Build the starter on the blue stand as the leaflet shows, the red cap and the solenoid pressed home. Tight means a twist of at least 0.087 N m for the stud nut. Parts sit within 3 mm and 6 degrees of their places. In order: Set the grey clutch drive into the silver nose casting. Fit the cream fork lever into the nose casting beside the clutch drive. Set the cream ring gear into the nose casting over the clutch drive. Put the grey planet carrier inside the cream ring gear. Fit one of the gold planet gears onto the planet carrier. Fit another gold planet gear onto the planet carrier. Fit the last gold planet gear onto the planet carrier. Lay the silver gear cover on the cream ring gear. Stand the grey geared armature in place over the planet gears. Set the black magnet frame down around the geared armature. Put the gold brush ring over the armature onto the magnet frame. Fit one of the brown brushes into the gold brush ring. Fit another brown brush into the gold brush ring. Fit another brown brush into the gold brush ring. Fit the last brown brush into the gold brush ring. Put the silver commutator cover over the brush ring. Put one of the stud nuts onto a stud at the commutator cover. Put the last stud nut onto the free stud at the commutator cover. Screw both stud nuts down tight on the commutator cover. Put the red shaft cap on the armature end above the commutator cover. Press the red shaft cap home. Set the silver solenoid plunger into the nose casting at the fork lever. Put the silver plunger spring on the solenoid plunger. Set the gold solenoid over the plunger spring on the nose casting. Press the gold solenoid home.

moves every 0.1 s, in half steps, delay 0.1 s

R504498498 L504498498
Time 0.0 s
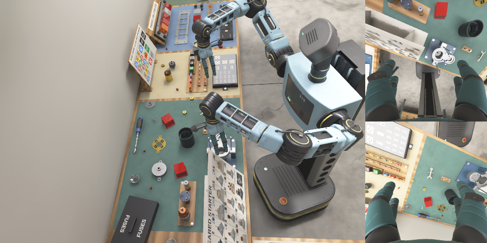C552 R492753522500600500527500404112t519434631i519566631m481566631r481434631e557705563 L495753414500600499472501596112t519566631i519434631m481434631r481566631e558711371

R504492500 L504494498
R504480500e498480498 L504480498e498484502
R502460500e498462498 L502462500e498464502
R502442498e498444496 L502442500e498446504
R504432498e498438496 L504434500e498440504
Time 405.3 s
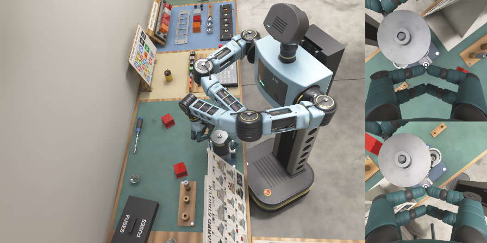C552 R515790431477595521569501573000t519492609i519508609m481506608r481494608e490725484 L483790439523595478432500427000t519508609i519491609m481494607r481506607e528720403

R512500526500360500500t500498500i500502500m500502500r500498500 L494500475500362500500t500502500i500498500m500498500r500502500
R510500527500354500500t500496500i500504500m500503500r500497500 L495500473500354500500t500503500i500497500m500497500r500503500
R505498522500390500500t500497500i500503500 L498500479500390500500i500497500
R503498512499436502500m500503500r500497500 L501498489500436500500
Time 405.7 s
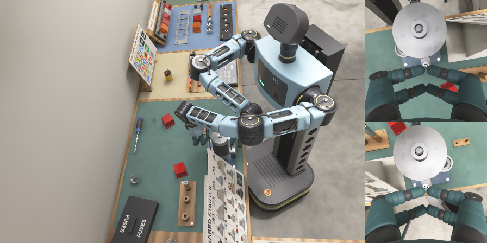C552 R517790433470595504515501599003t519490609i519510609m481507608r481492608e487722489 L482790436530595495485500401003t519509609i519490609m481492607r481507608e529722399

Lt500501500i500499500m500498500r500502500
Rm500502501 Lm500498501r500502501
Rr500499501 Lr500502501
Rm500501501 Lm500499501
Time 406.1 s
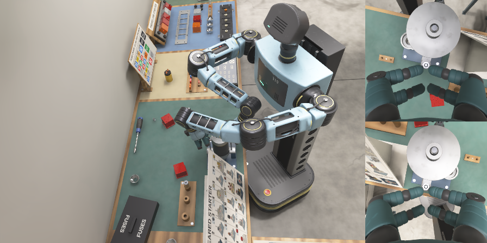C552 R517790434469595495487501599007t519488609i519512609m481510608r481490608e485721493 L482790435530595503512500401007t519511609i519488609m481490607r481510608e530722395

R502498505503474499500t500505500i500495500m500496500r500504500 L504498495500474500500t500495500i500505500m500504501r500496501
R498500514503428499500m500495500r500505500 L506498487501428498500m500504501
R499500513503436499500t500505500i500495500r500505500 L505498489501436498500t500495500i500505500m500504501
R502500501502502501500t500501500i500499500m500499500r500501500 L502498501503502499500t500501500m500504501r500496500
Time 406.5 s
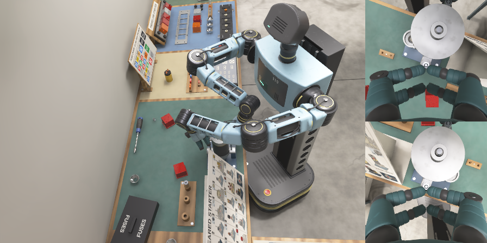C552 R516790435471595490468500595001t519492609i519509609m481507609r481493609e484720495 L482790434529595509531500405001t519508609i519491609m481492609r481508609e531722393

R504500486500580500500t500502498i500497497m500498498r500502498 L499500517502580501500t500498498i500503497m500502498r500498498
R504500478500632500500t500504497i500494495m500495496r500505496 L501500527502632501500t500496497i500506495m500504496r500495496
R499500473500652500500t500505495i500492493m500494494r500507494 L505500528499652502500t500494495i500508493m500506493r500493493
R495500473500658500500t500505496i500492494m500494495r500506495 L511500529499658502500t500495496m500506495
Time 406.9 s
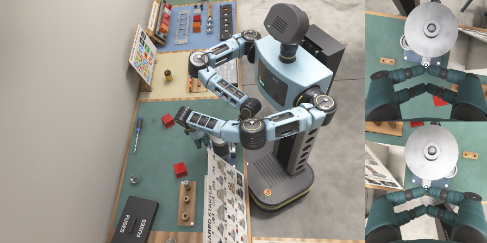C552 R517790434470595502504500600001t519492609i519509609m481506608r481494608e485722492 L482790436531595500496501400001t519508609i519491609m481494608r481506609e530723396

R492498479500632500500t500506496m500494496 L513500524499634502500r500494495e491478538
R495498487499586502500r500506496 L510498516500588500500
R498498495499542502500 L507498508500544500500
hold
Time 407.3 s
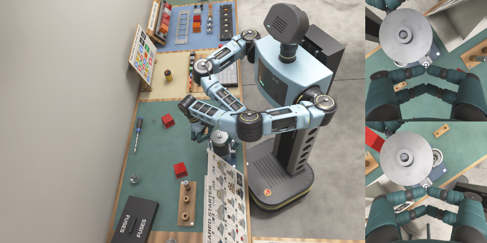C552 R515790431477595521566499575000t519492609i519509609m481506607r481494607e490726484 L483790439524595480435500424001t519508609i519491609m481494607r481506608e528720403

Rt500505497i500492495m500495497r500505497
Ri500493496m500496497r500504497
R505500503500492500500t500504498i500495497m500496498r500504498 L501498498500492500500t500496497i500506495m500504497r500496497
R509500509500452500500t500501499i500498499m500499499r500501499 L497498492500452500500t500499499i500502499m500501499r500499499
